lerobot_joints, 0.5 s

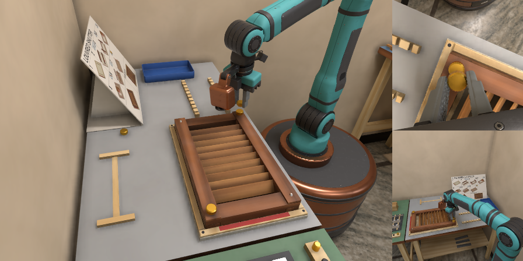R joints -26 -5 111 -3 82 -14, 516 211 107, -11 -10 -99, -65 76 -1, 25. Camera 793 966 607, -13 -77 -62, -99 16 2
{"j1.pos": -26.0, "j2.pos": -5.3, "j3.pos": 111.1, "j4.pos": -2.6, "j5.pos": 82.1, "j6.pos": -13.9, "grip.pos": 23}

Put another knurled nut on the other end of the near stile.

{"j1.pos": -38.3, "j2.pos": 0.5, "j3.pos": 105.4, "j4.pos": 0.0, "j5.pos": 81.7, "j6.pos": -0.7, "grip.pos": 0}
